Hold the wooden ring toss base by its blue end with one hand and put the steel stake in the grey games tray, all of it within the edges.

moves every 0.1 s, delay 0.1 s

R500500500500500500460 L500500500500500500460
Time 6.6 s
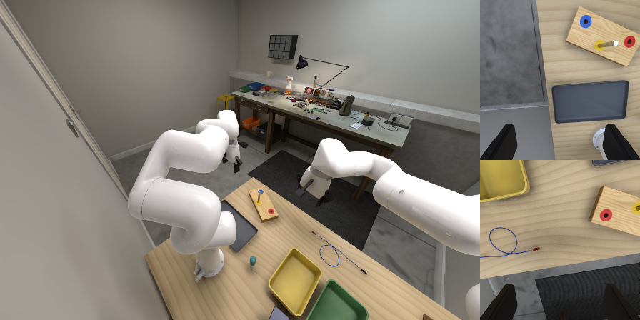C539 R576647362498600500444499583089e594575257 L487638404503600502564500423089e474570297

R495502502502505501460 L501502500500500500460
R487506505505514503460 L503504501500500499460
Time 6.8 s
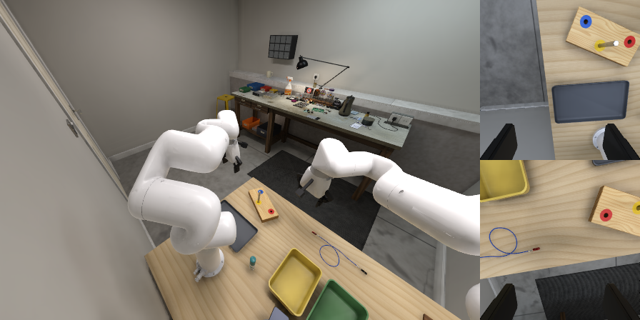C539 R575647362498600501445498584089e594575257 L487638404503600502564500423087e474570297

R477511509509527507500 L506508502500501498460
R472514512513538511461 L508510503500502496460
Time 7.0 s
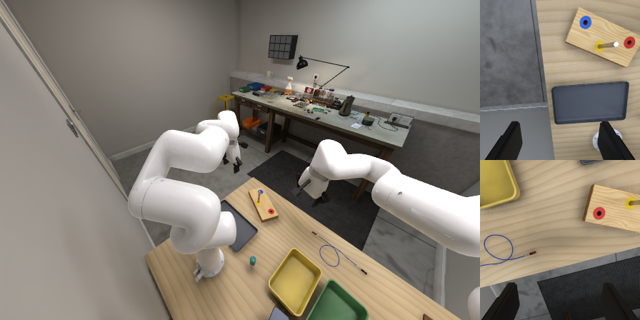C539 R571649364495600507460492591078e593574255 L488639404504600502564499423072e473570297

R471514513515546516500 L511513504501502495460
R471513512515548520500 L512515504501502493460
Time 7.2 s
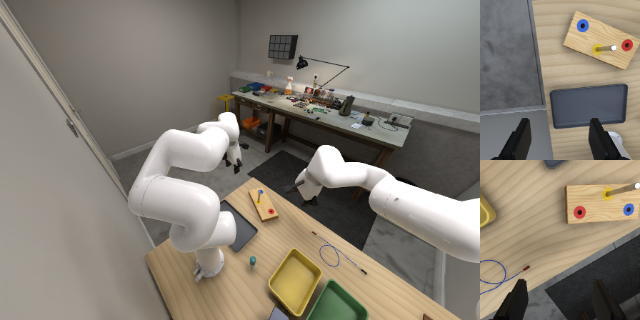C539 R565652367489598519491480598061e593573252 L490642405508600502563497422054e473570298

R475512511513549524500 L515518505501503491460
R477512511511549528500 L516521506501504489460
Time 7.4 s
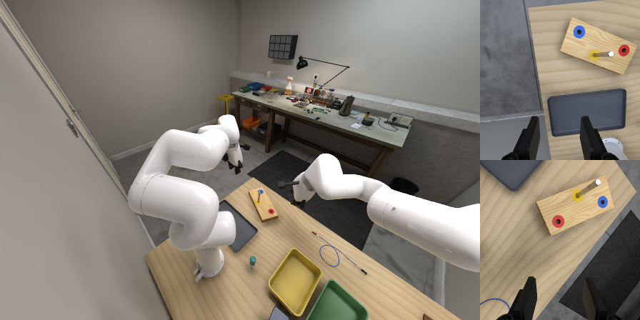C539 R560654369483593532526473593046e593572250 L493645406513599502561494421036e472569299

R480510510508548531500 L519522506502504486464
R481510510505547533500 L519522506503505485500
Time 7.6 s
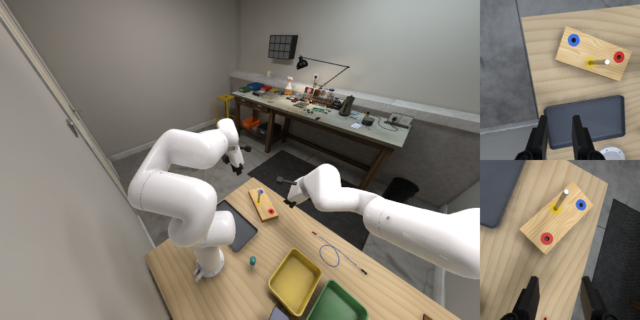C539 R555656371477587544560478577046e592572249 L497649407522598503558489419018e471568302

R482510509502545534500 L518522506503505484500
R482510508499544536500 L519522506504506483500
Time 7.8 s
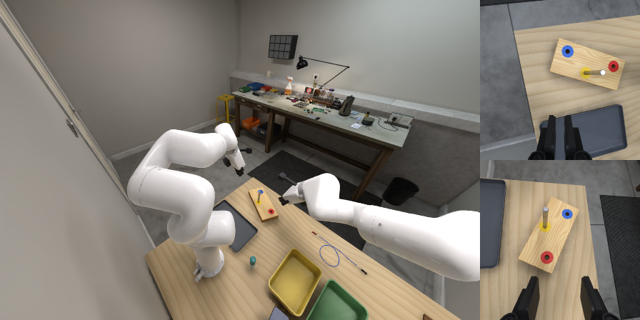C539 R552658373472580552584494554046e591572250 L501654409532595504553485417000e469568304

R484509508495544536500 L518523506504506482500
R486510508491543536500 L519523506505506482500
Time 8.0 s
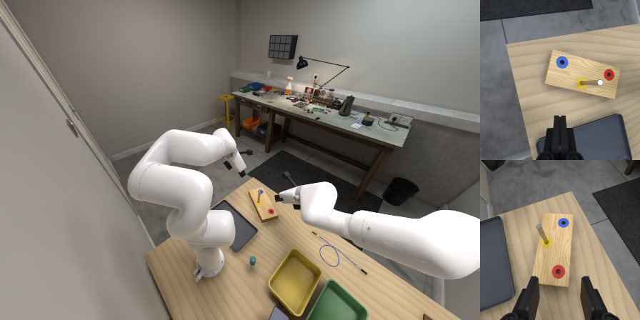C539 R549659374470576558594512533046e590573251 L504657410540591504549482415000e469567306

R485510508487541535500 L518522506505506484500
R486509507485541535500 L518522506506506486500
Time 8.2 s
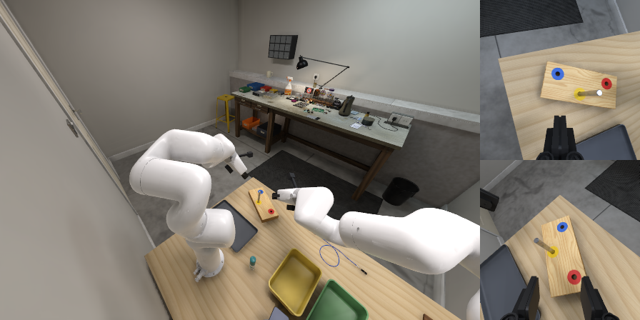C539 R546662376468572561590543496046e588575255 L508663411553585505542479412000e467566312

R488508508484541534500 L517523506506507490500
R487508507483541535500 L516524505506507495500
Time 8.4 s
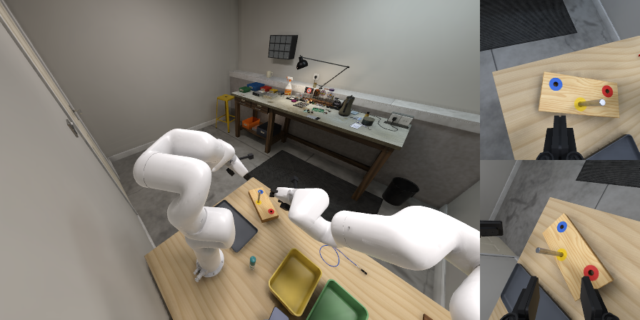C539 R543664377469572562573560467046e585576257 L511667412559580506536480409000e467566317

R488508507483541535500e480508505 L516523505507508498500
R489509507483541535500e480509504 L516523505507508500500
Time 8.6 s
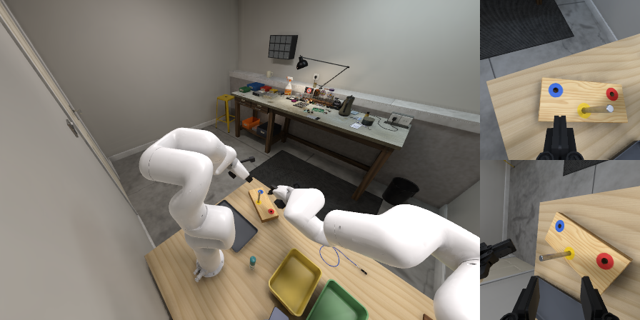C539 R541665379469572562543569442046e581578258 L515672413561579506531483406000e468566322

R489509507483540535500 L516525504507508500500
R490509507483540535500 L516524505507508500500
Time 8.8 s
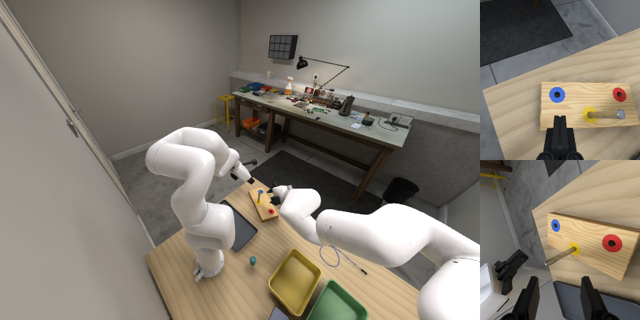C539 R538667380468572562508567426046e577580259 L518677414561579506525488404000e469567327

R491508507483540534500 L513522504507508501500
R490508507483540534500 L513520504506508501500
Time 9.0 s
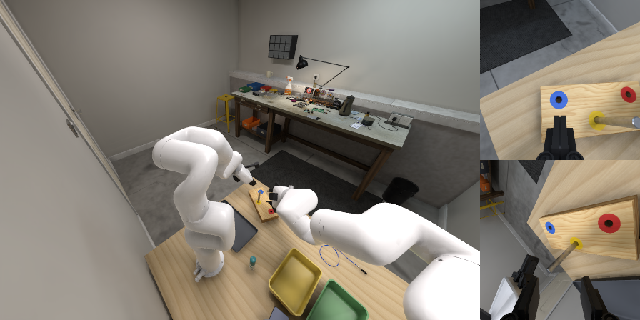C539 R536669381468572562472555422046e574582260 L521681415561579506519492402000e470567332

R492509507483540534500 L511518502506507501500
R493510508483540534500 L507517502505505500500
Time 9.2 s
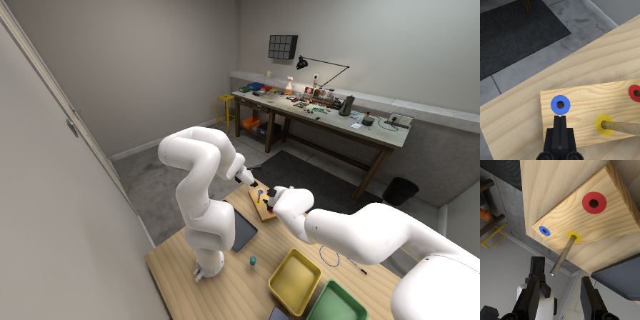C539 R535670382469572562448541426046e573583261 L523684416561579505515495401000e470568334

R493508507486534529500 L506511501504504500500
R495507506489526522500 L504509501502503500500
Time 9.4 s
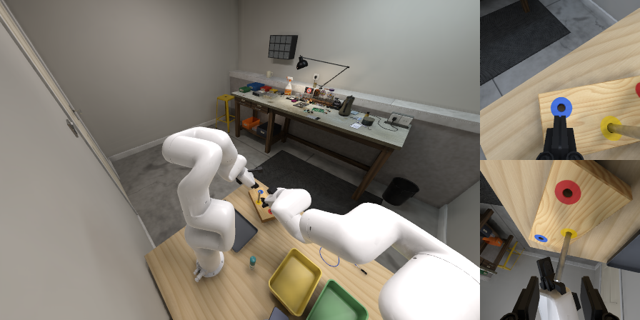C539 R533673384469572562419513444046e569586262 L524688416561579506511499401000e472569339

R498504504494515513500 L503505500
R499502502497507506500
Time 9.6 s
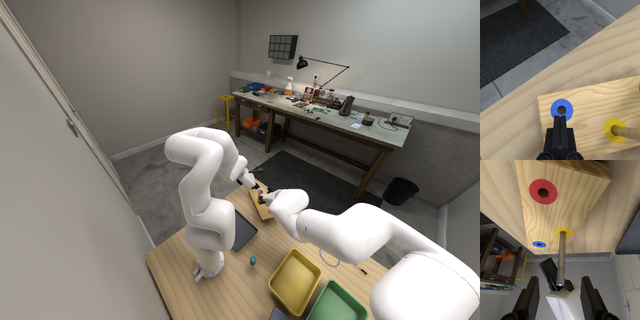C539 R533673385469572562412503452046e568586262 L525689416561579506510499400000e472569339

hold
hold
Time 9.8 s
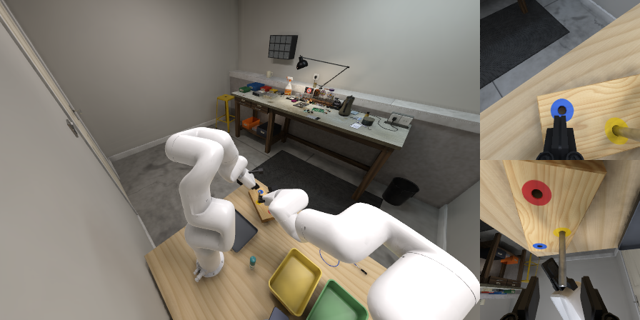C539 R532674385469572562411500455046e567587263 L525689416561579506510499400000e472569340

R501500500
L500500500
hold
R498502502 L502503500
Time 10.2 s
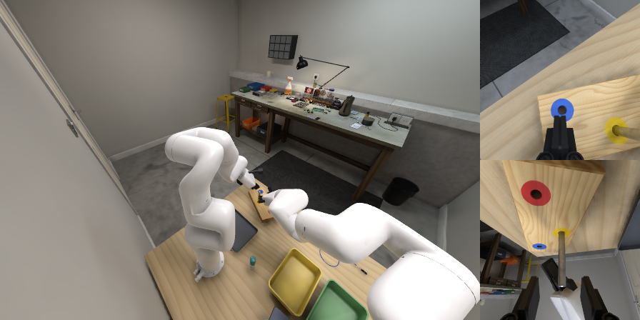C539 R533674385469572562411500455046e567587263 L525689416561579506510500400000e472569340

R496507505 L505507499
R493513510 L505512498
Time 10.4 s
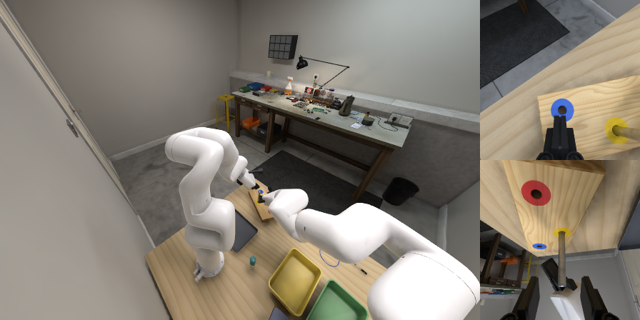C539 R532674386469572562411500455046e567588264 L525690416561579506510500400000e472570341

R491519514 L503514499
R490519516 L500513500
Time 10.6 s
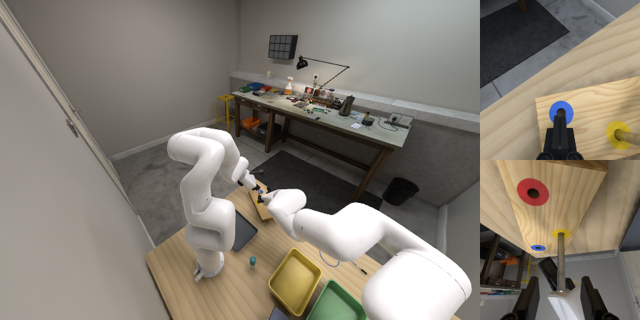C539 R531676387469572562411500455046e566589265 L526691416561579506510499400000e473570342

R492518514 L501507501501500500500
R495512512 L500504501
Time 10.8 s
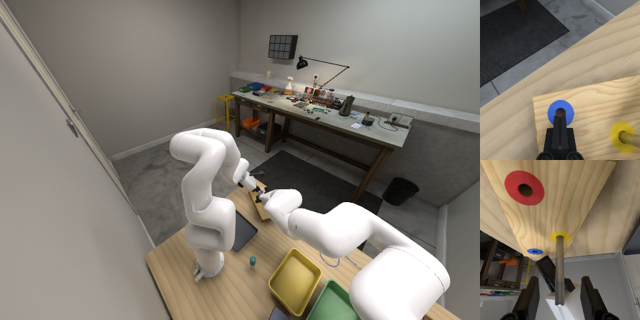C539 R529681391469573562411500455046e564595269 L526695416561579506510499400000e473571345

R496509508 L500503500
R497506505 L500503500
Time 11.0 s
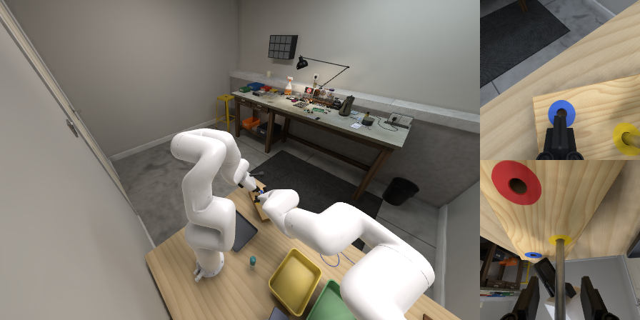C539 R528684393469572562411500455046e563597271 L526695416561579506510500400000e473571345

hold
hold
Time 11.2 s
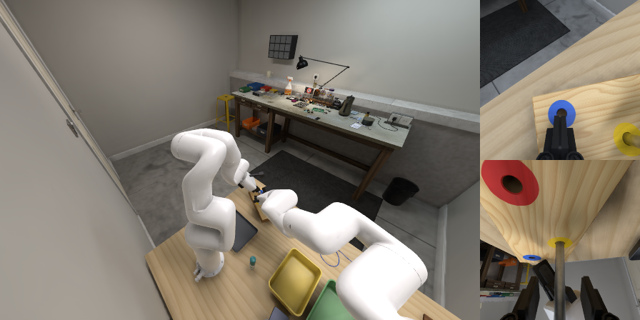C539 R527685394469572562411500455046e563598271 L526695416561579506510500400000e473571345

hold
hold
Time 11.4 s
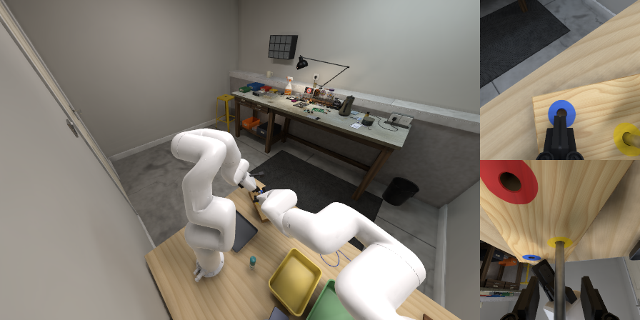C539 R527685394469572562411500455046e563598271 L526695416561579506510500400000e473571345

R500500500500500500460
R500500500500500500460
R500500500500500500460
R500500500500500500460
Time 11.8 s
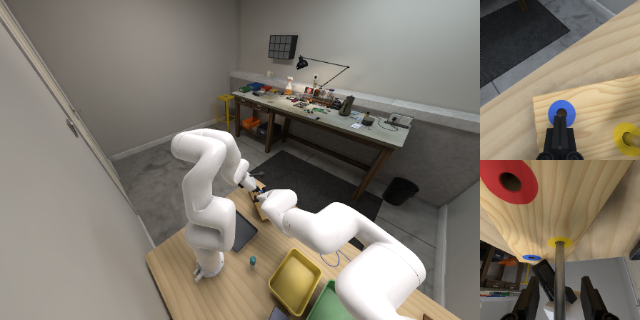C539 R527685394469572562411500455042e563598271 L526695416561579506510500400000e473571345

R500500500500500500461
hold
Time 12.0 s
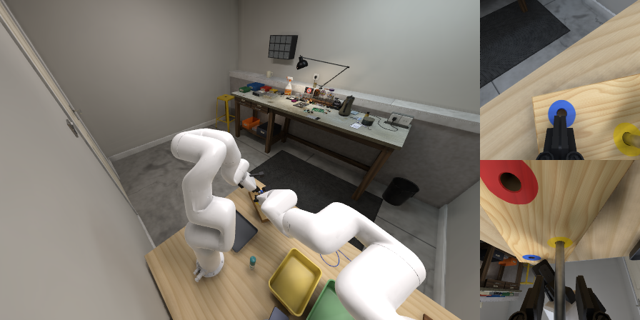C539 R527685394469572562411500455026e563598271 L526695416561579506510500400000e473571345

hold
hold
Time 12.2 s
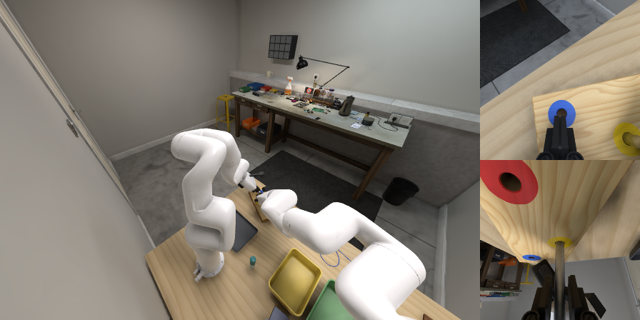C539 R527685394469572562411500455013e563598271 L526695416561579506510500400000e473571345

hold
hold
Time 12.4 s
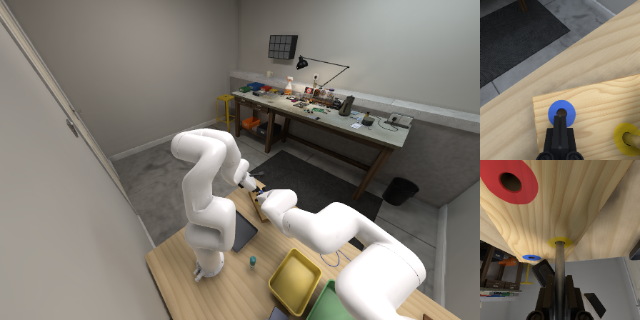C539 R527685394469572562411500455011e563598271 L526695416561579506510500400000e473571345

R500499500
R500494500
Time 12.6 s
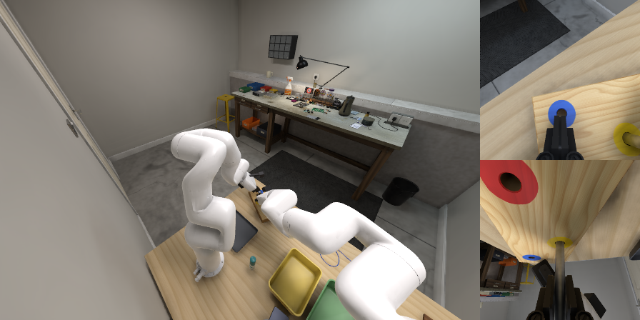C539 R527685394469572562411500455011e563598271 L526695416561579506510500400000e473571345

R500488500
R500479500
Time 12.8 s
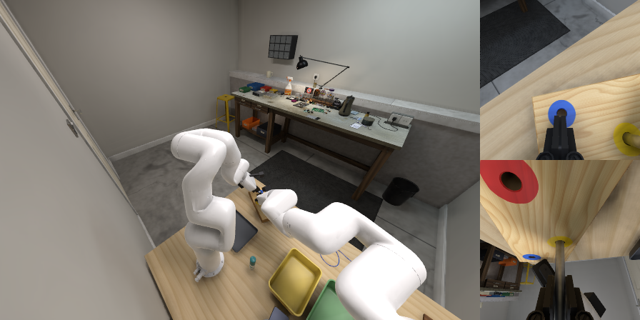C539 R527684394469572562411500455011e563598271 L526695416561579506510500400000e473571345

R500476500
R500476500
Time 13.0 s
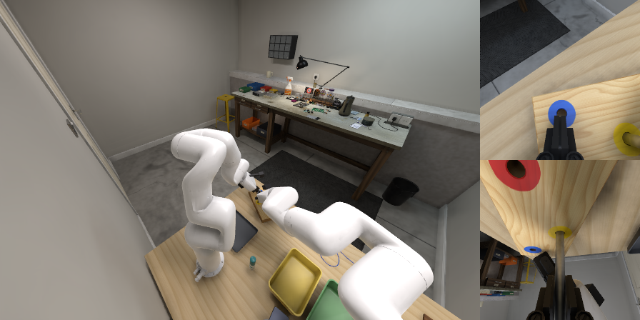C539 R527678394469572562411500455011e563595269 L526695416561579506510500400000e473571345

R500480500
R500487500
